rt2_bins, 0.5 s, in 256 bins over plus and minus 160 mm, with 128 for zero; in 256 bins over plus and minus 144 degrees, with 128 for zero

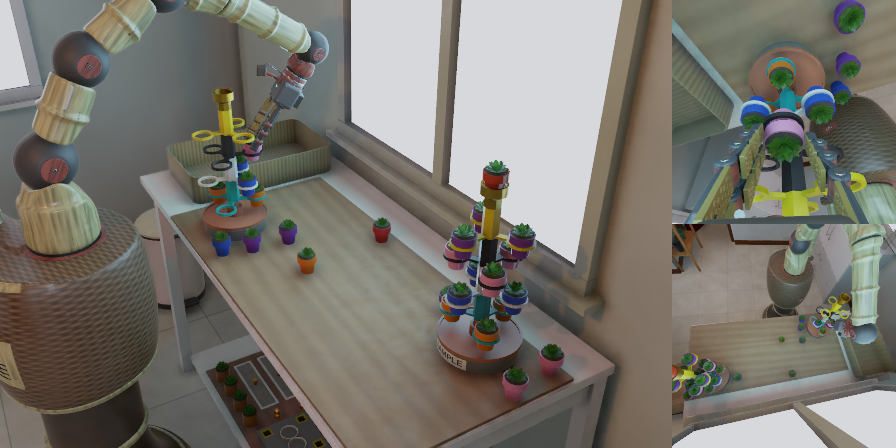R 558 -101 257, -41 38 -83, -68 -73 0, 46. Base. Camera -667 -1322 992, 68 53 -50, 61 -79 -2

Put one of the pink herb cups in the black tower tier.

0 127 130 124 126 125 128 138 128 128 128
